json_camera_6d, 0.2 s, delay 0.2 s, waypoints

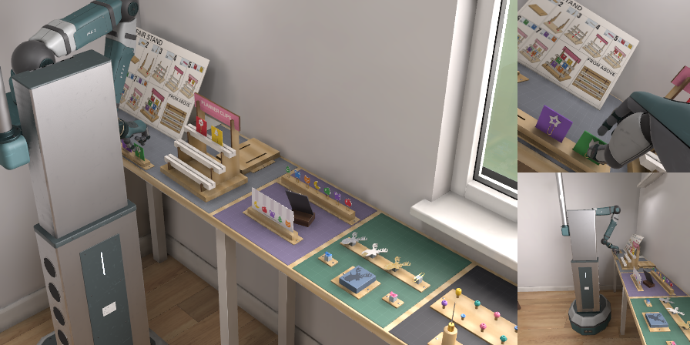R -395 -90 2662, 4 62 78, 75 -54 39, 10, tips 15 29 125, 15 64 125, 6 44 74. Base. Camera 2245, -1 -84 -54
{"arm": {"position": [-0.395, -0.090, 2.662], "rotation": [-0.664, -0.571, 0.483, 0.747, -0.538, 0.391], "gripper": 0.010, "thumb": [0.015, 0.029, 0.125], "index": [0.015, 0.064, 0.125], "middle": [0.006, 0.044, 0.074]}, "base": [0.000, 0.000, 0.000]}

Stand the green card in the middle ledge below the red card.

{"arm": {"position": [-0.395, -0.085, 2.666], "rotation": [-0.663, -0.571, 0.484, 0.747, -0.537, 0.391], "gripper": 0.010, "thumb": [0.015, 0.029, 0.125], "index": [0.015, 0.064, 0.125], "middle": [0.006, 0.044, 0.074]}, "base": [0.001, 0.000, 0.000]}
